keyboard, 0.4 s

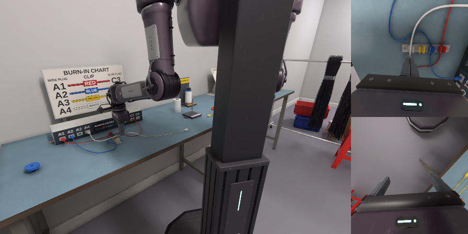R 512 335 1003, 0 100 0, -97 0 23, 110. L -280 403 801, 0 100 -1, -58 1 81, 3. Base. Camera 1230, 0 37 93, 100 1 0

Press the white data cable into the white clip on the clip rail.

L> a5 f11 w2 q4 x3
